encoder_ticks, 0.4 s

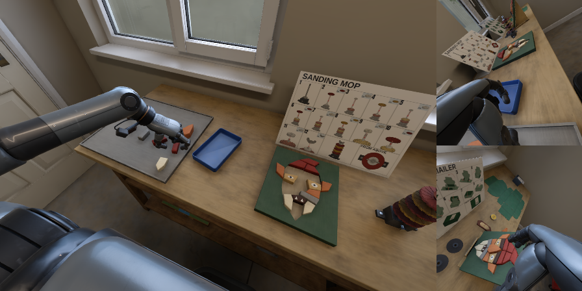R joints 129 88 -122 51 -96 109 -113, 489 -586 1181, -12 21 -97, -13 -97 -20, 96, tips 17 -13 122, 29 106 123, 6 107 125, -18 107 121. L joints -13 82 9 123 107 -61 -44, 442 329 875, 2 0 -100, -42 91 -1, 30, tips 17 -15 108, 27 -78 109, 6 -44 75, -13 -40 67. Torso joints 588. Base. Head 22 48. Camera 123 29 1341, 62 25 -74, 37 -93 0
3520,3048,665,2630,956,3283,761,96,17,-13,122,29,106,123,6,107,125,-18,107,121,1897,2987,2150,3442,3263,1353,1543,30,17,-15,108,27,-78,109,6,-44,75,-13,-40,67,588,0,0,2048,2298,2595

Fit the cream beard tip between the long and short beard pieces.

3520,3049,665,2631,956,3282,761,96,17,-13,122,29,106,124,6,107,125,-18,107,121,1811,2932,2184,3375,3279,1298,1370,30,17,-15,108,27,-78,109,6,-44,75,-13,-41,67,588,0,0,2048,2297,2595
